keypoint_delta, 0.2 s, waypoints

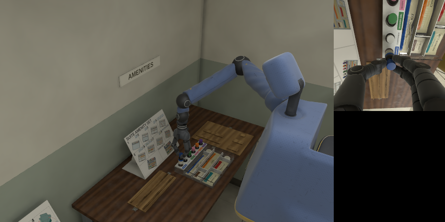R 88 1232 1524, -2 99 -15, 83 -6 -55, 12, tips 0 -17 177, 15 17 178, -15 19 177. Base. Camera 1365, 0 52 86, 100 0 0

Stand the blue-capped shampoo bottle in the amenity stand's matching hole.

R501506500508499494488501506t500510496i500491497m500493498 B500500500
